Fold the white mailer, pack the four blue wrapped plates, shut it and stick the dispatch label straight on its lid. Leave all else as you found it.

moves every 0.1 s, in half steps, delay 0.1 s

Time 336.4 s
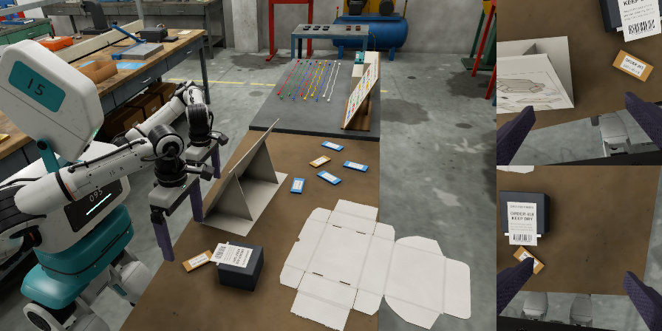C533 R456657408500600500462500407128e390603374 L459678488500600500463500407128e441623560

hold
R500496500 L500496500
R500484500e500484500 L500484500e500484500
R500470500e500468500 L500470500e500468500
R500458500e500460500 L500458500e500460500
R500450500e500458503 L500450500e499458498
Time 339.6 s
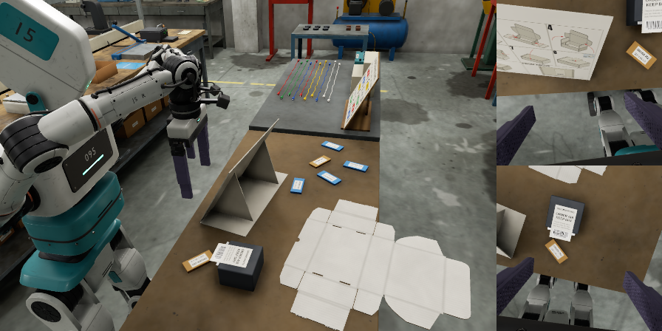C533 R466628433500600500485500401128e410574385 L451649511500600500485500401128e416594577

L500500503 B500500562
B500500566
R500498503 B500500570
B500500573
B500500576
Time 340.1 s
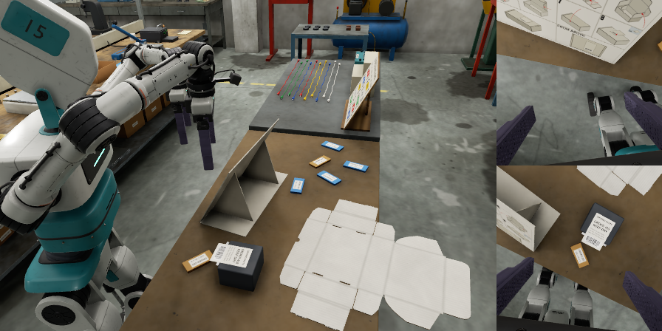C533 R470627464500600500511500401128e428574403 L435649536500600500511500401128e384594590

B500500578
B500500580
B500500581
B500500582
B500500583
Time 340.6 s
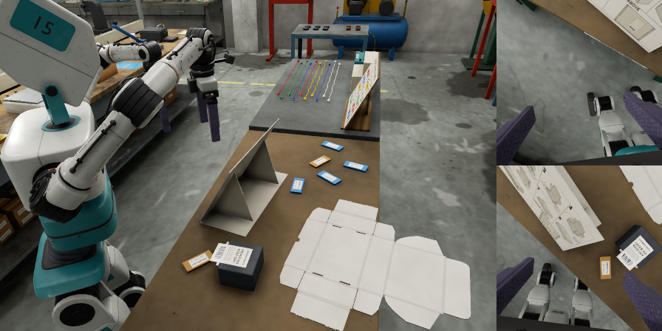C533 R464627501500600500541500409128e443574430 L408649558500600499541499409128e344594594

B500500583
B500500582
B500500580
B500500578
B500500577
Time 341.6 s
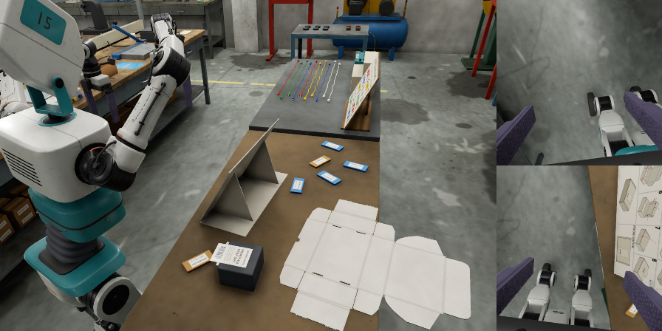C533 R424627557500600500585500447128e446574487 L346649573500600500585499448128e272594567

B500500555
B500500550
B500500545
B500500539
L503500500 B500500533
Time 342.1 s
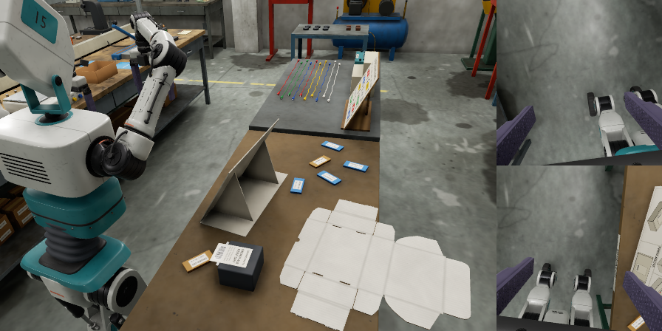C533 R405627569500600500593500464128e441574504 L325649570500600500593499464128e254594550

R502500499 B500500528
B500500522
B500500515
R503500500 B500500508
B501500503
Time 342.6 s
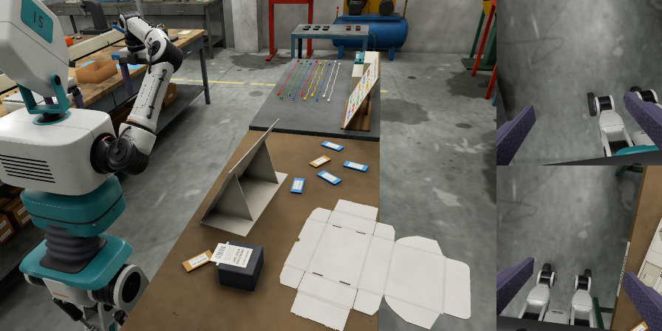C533 R398627572500600500596500471128e438574510 L318649568500600500596500472128e248594543

B507500500
B517500500
B527500500
B537500500
B546500500
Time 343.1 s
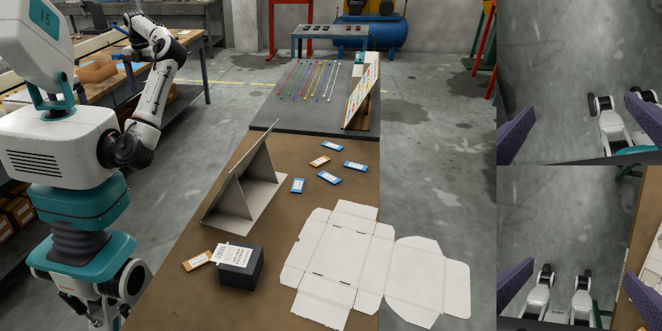C533 R401627583500600500596500471128e441574521 L321649579500600500596500472128e251594554

L501500502 B553500500
B558500500
B562500500
B564500500
B565500500
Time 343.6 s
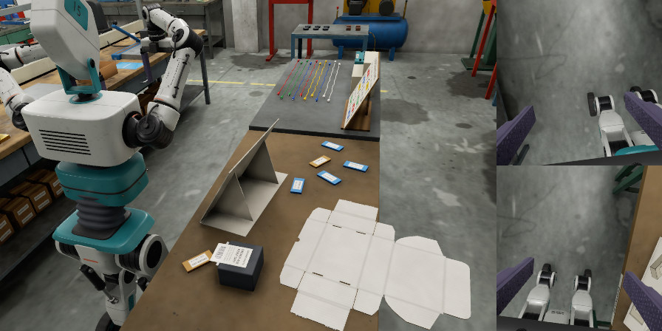C533 R411627615500600500596500471128e451574552 L331649610500600500596500472128e261594585

B565500500
B563500500
B558500499
B552500499
B545500500
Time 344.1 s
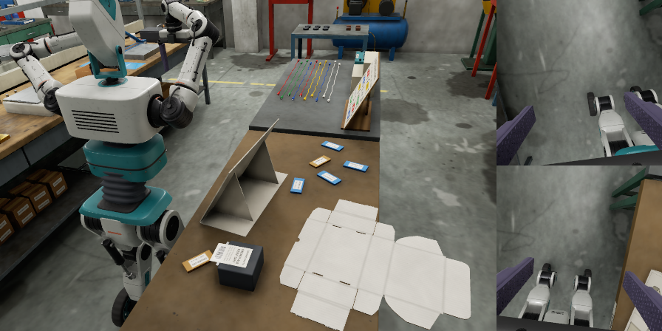C533 R421627647500600500596500471128e460574584 L341649643500600500596500471128e271594618

B537500500
B528500500
B519500500
hold
B501500498
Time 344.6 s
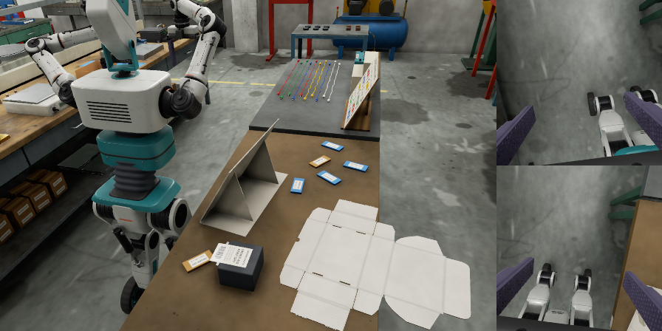C533 R425628661500600500596500471128e464574598 L345649656500600499596500471128e275594631

B499500493
B500500486
B501500479
B501500473
R502500499 L503500500 B500500467
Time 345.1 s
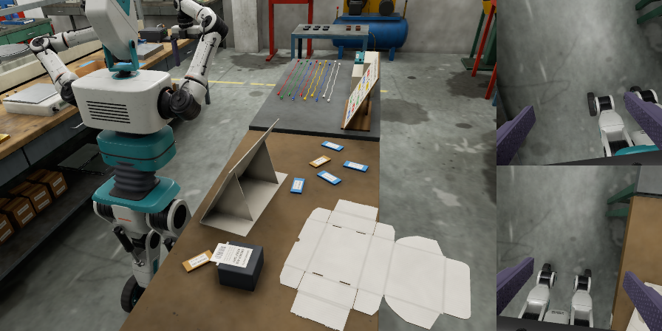C533 R431627657500600500594500465128e467574592 L351649658500600500594500465128e280594637

B500500462
B500500456
B500500451
B500500446
B500500442
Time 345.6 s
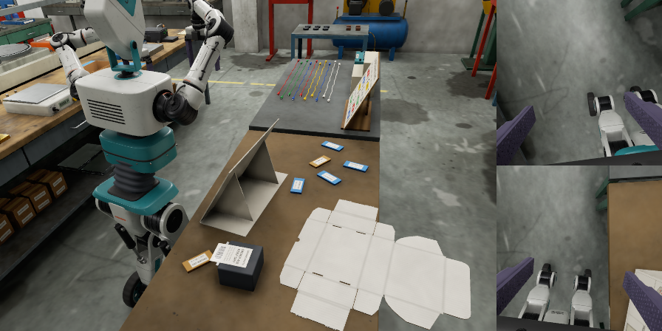C533 R449627646500600500586500449128e473574575 L371649661500600500586500449128e297594653

R502500499 B500500437
B500500433
B500500429
B500500427
B500500424
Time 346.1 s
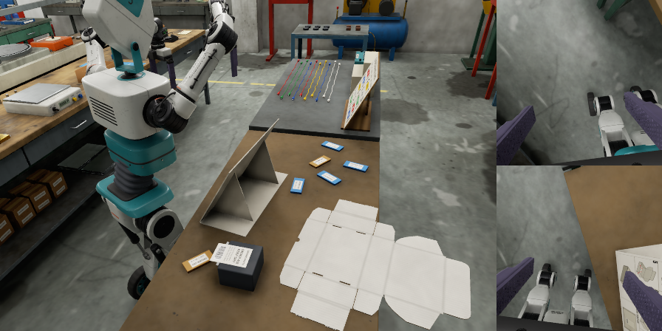C533 R472627623500600500570500428128e476574550 L400649659500600500570500428128e327594671

B500500421
L502500499 B500500420
B500500419
B500500418
B500500417
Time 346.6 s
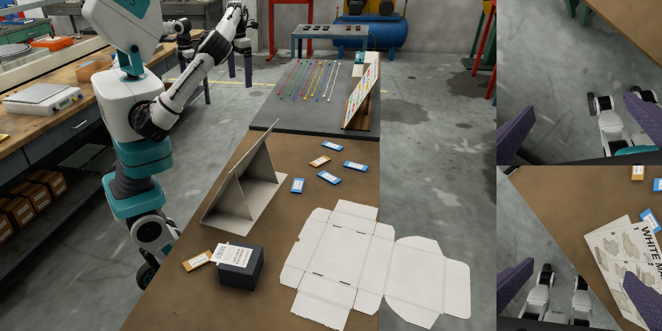C533 R489627591500600500544500410128e471574519 L432649647500600500544500410128e367594681

B500500417
B500500418
B500500420
B500500421
B500500423
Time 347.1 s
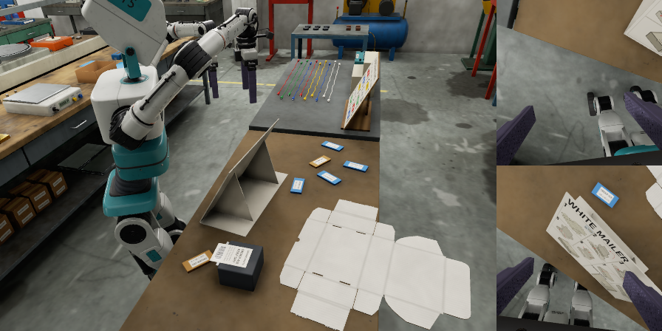C533 R496627554500600500514500401128e456574492 L460649625500600500514500401128e408594678

B500500426
B500500429
B500500432
B500500436
B500500441
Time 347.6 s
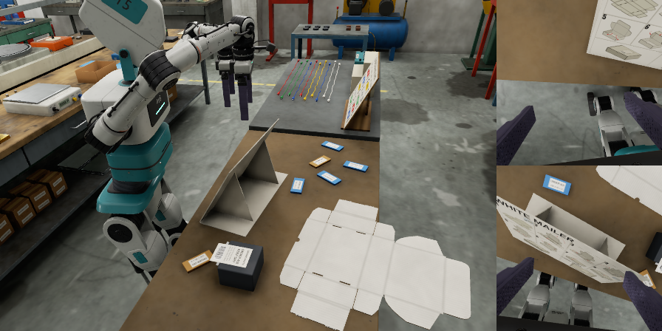C533 R493627522500600500486500401128e438574473 L477649600500600500487500401128e441594665

B500500445
L500500503 B500500450
B500500455
B500500460
R500500503 B500500466
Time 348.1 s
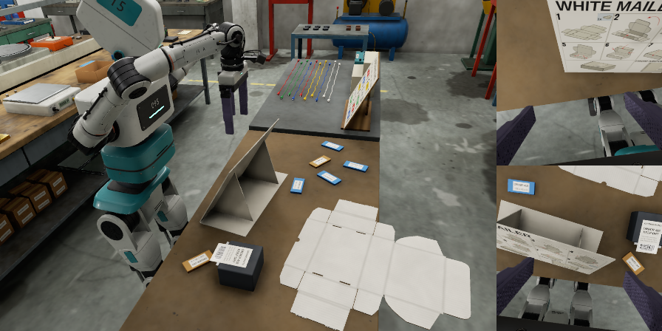C533 R485627501500600500468500405128e422574463 L484649581500600500468500405128e462594652

B500500472
B500500478
B500500484
R501500502 L500500503 B500500491
B502500497
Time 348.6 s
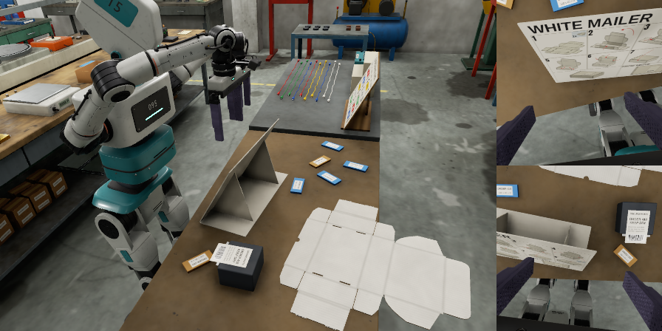C533 R481627493500600500461500408128e415574461 L486649573500600500461500408128e469594645

B511500500
L502500499 B526500500
B539500500
B546500500
B544500500
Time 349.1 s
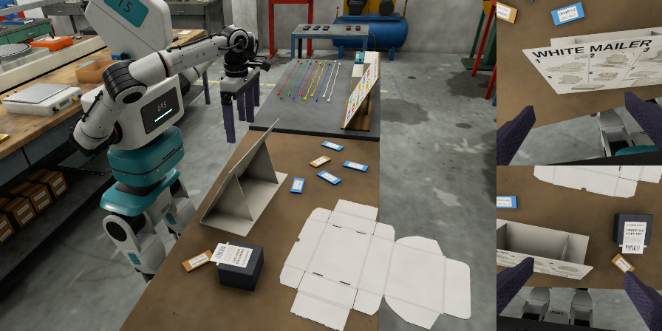C533 R496628487500600500461500408128e429574455 L501649567500600500461500408128e483594639

B533500500
B516500501
hold
hold
hold
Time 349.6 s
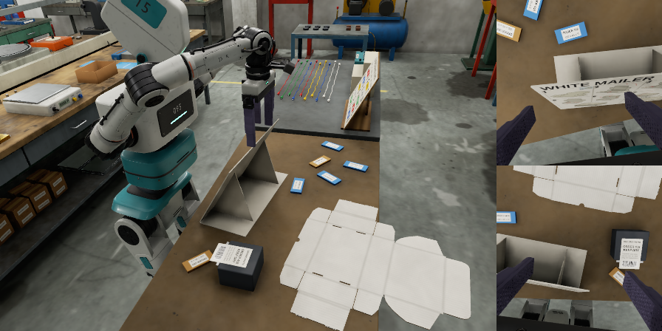C533 R504627484500600500461500408128e438574451 L508649564500600500461500408128e491594636

hold
hold
hold
hold
L502500499
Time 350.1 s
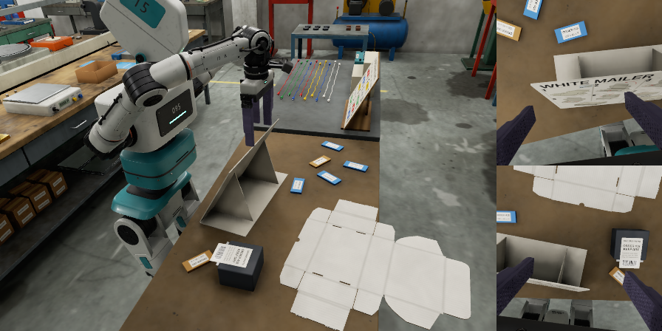C533 R504627484500600500461500408128e438574451 L508649564500600500461500408128e491594636

L505502496499500498500
L509504492495502497500
L515506490490502495500
L521506485488502492500
L527506479485504489500
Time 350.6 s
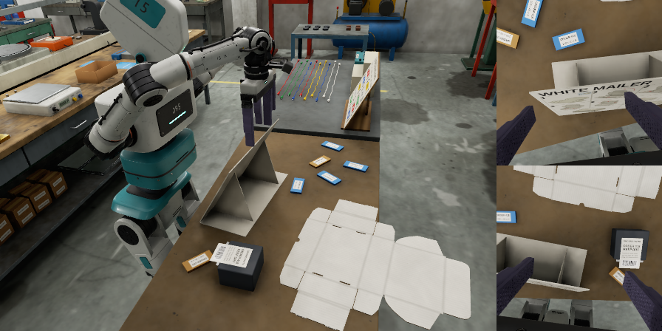C533 R504627484500600500461500408128e438574451 L512650561504600493460495408128e491596637

L534508476481504487500e492510515
L540506473480506486500
L546502471479506481500
L549500468475508477500
L554494467472510474500e487524527
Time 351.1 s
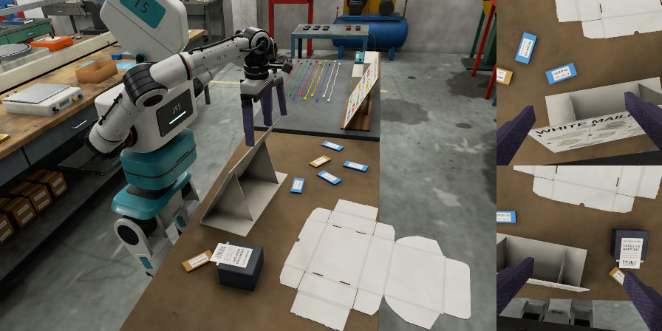C533 R504627484500600500461500408128e438574451 L524651554519595473453485413128e489601642

L559486468471510472500e484522527
L561480466470512468500e484528527
L560474469470514462500e481532530
L559464473470514459500
L556454476472514455500
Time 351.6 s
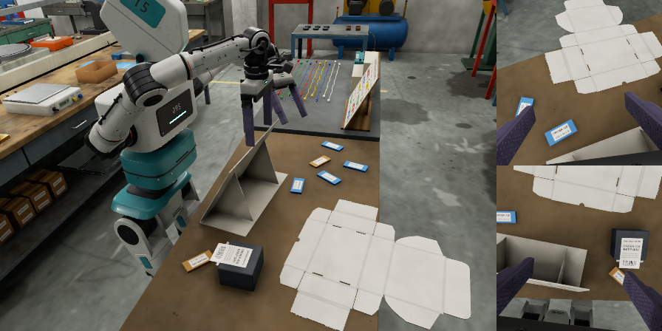C533 R504627484500600500461500408128e438574451 L541645545541574446437481425128e485608650

L550444478473516450500
L541436483473518447500
L529428491475518443500
L519418497476518436500
L504410502483520428500
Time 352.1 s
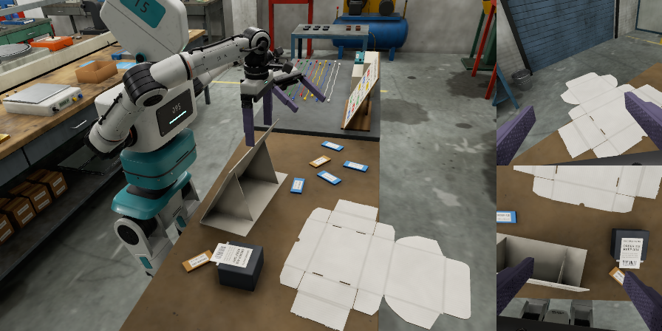C533 R504627484500600500461500408128e438574451 L551626542559530425420504440128e477619658

L490406506489520420500
L474404509495518409500
L458406510507516394500
L443418507517514385500
L434436504525510378500
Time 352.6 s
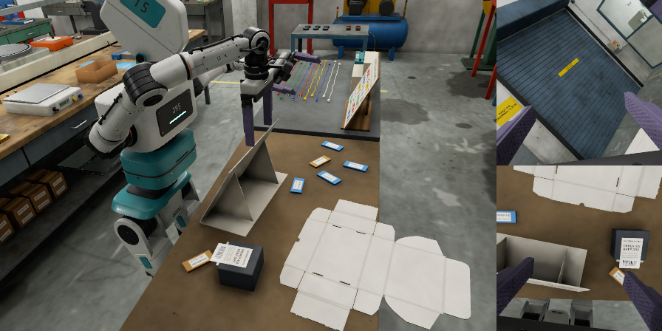C533 R504627484500600500461500408128e438574451 L542601543548482414449574456128e468627663

L432456498532506375500
L434480494536502374500
L437506488539502374500
L443528489542504374500
L451550489543504376500
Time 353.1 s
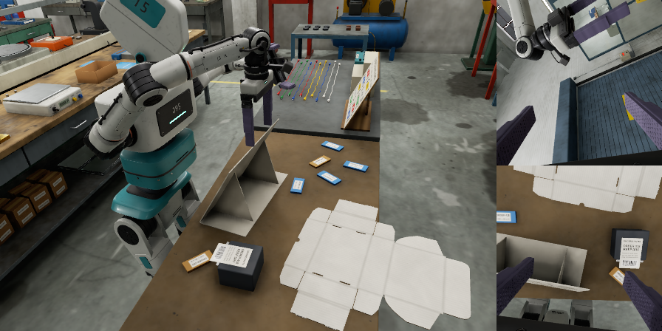C533 R504627484500600500461500408128e438574451 L524598541515479403557581491128e467627663

L462568493542508380500
L474582501543512384500
L488594513547516389500
L500604524549520394500
L513606534549524400500
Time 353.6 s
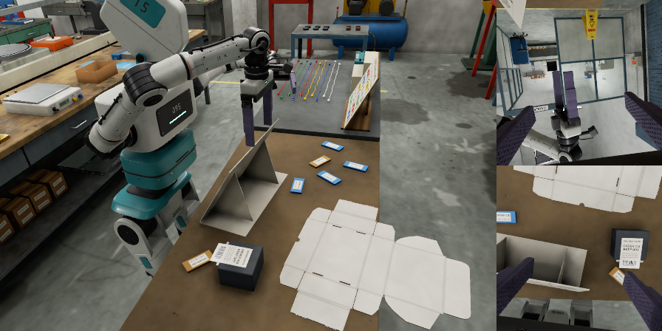C533 R504627484500600500461500408128e438574451 L518622543498518402599486495128e469626662

L525606544549526407500
L534602558552528416500
L543596568553530423500
L548588577552530432500
L552576585553530442500
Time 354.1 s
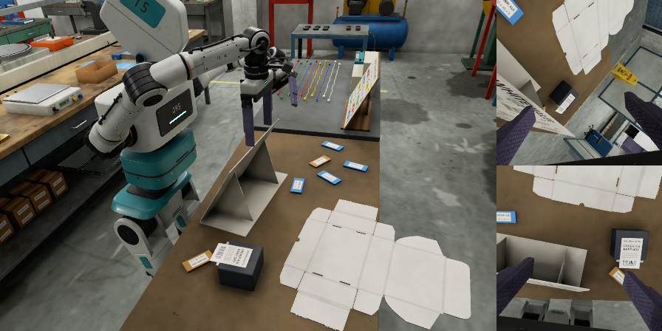C533 R504627484500600500461500408128e438574451 L527648560505562422555433451126e470625662

L554578593558530448500
L555592595557530456500
L511508501500500503500
L497504490491496508500
L497502490
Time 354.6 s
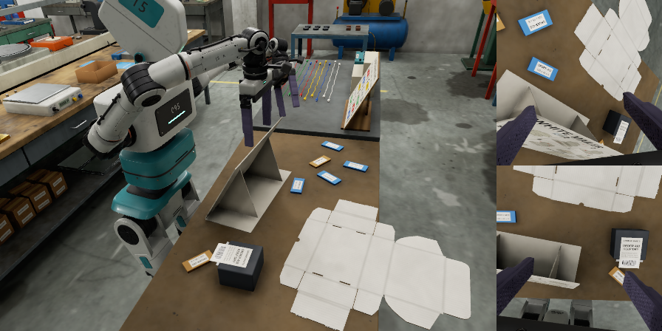C533 R503627484500600500461500408128e438574451 L534650571512578439534439428126e473623660

L499504490489498499496
hold
hold
L499490496497500500510
L499468496
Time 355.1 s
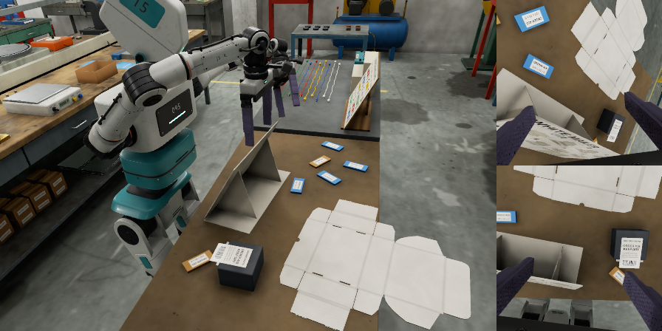C533 R504627484500600500461500408128e438574451 L534649571511576436535437431124e473623660

L503446503
L506440516497500500472
L515460539509504495500
L526486564522512489500
L531502576528516486500
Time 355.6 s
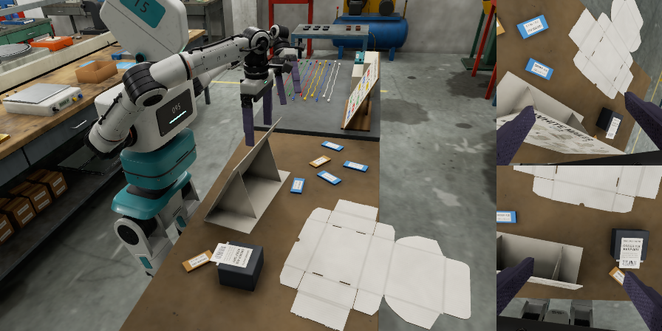C533 R504627484500600500461500408128e438574451 L537638580512580441529441425117e476620658

L531510576529516485500
L530516572530514482500
L529524570531514484500
L528532566529516485500
L525540560529516485500
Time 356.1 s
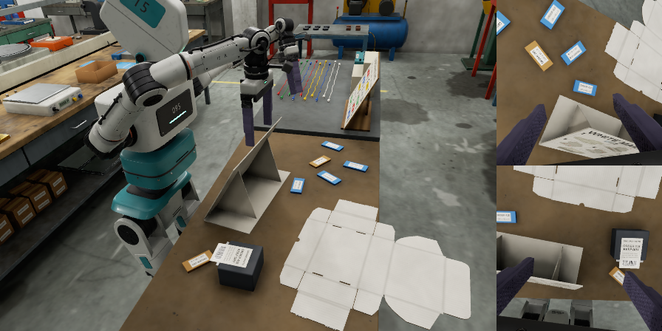C533 R504627484500600500461500408128e438574451 L545643599517591463509461408096e477619657

L523550554531514484500
L522558550531516484500
L522562547529516485500
L521566543528514484500
L517556535524512485500
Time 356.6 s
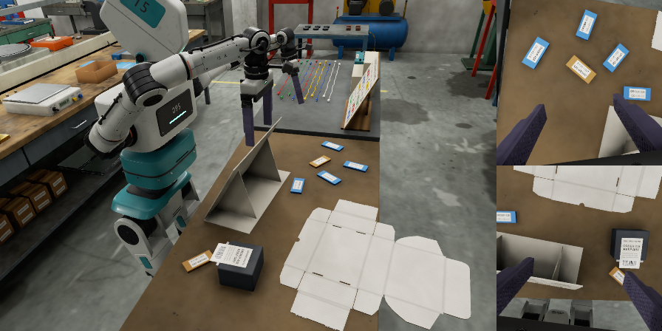C533 R504627484500600500461500408128e438574451 L551660613527595487491489401096e474623660

L511540525518510490500
L506522513510506494500
L502508506
hold
hold
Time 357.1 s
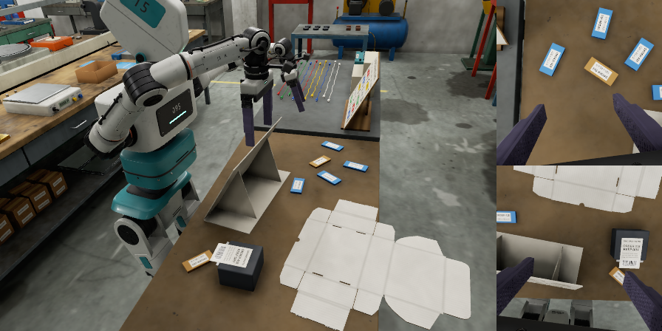C533 R504627484500600500461500408128e438574451 L552665617532595494486498401096e471624661

hold
R501500502
R505504503502498499500
R514510507503494495500
R522514510505492493500
R527518516508490491500
R535522522510486487500
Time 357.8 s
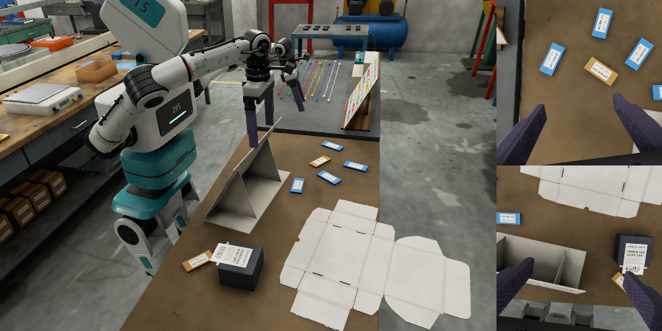C533 R508630486504600503465504406128e439576450 L552665617532595494486498401096e471624661

R543526526510482484500
R549528532511480482500
R554528538514478480500
R559528544516476476500
R563526549516474470500
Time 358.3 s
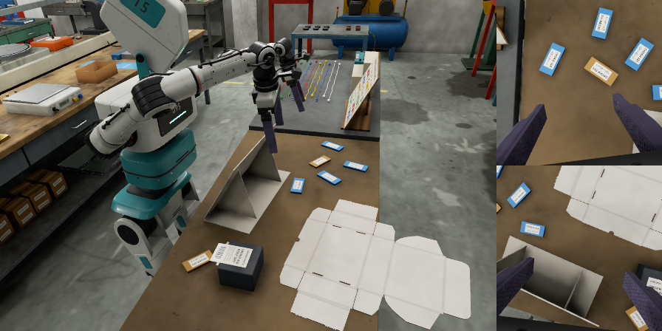C533 R521637495518597517486520403128e444583447 L552665617532595494486498401096e471624661

R565520555518474466500
R567514559518472463500
R568508560520472459500
R568498563522472455500
R565486563522474452500
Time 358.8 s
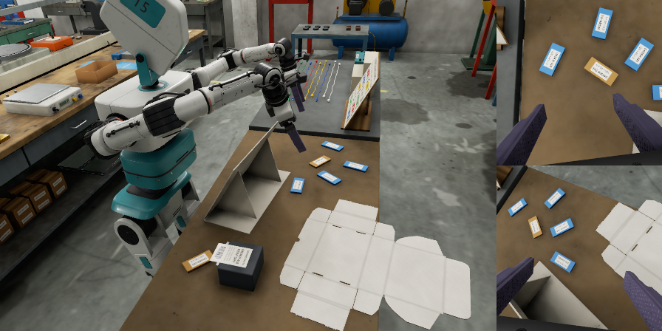C533 R539642512541581541521536409128e449596442 L552665617532595494486498401096e471624661

R561474561522476446500
R557462557523478441500
R550450546523482438500
R541436536523488435500
R532424522522494431500
